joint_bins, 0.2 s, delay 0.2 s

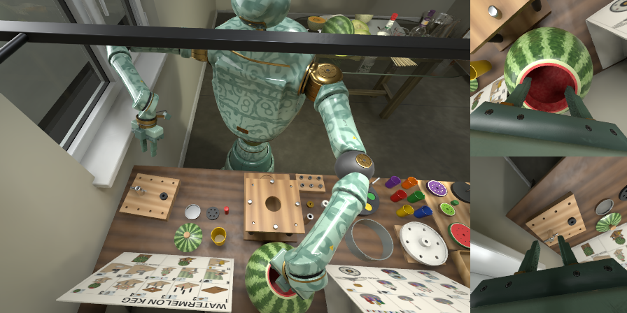R joints 110 58 -115 124 -134 78 -131, 465 -253 204, 37 1 -93, -1 100 0, 36. L joints 87 38 -81 51 117 -107 28, 604 378 183, -1 0 -100, 32 95 0, 67. Torso joints 360. Base. Camera 726 272 877, -50 -27 -83, -49 87 1

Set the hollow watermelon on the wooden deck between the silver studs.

128 129 128 130 127 128 128 84 133 131 128 135 132 121 135 192 128 128 128 128
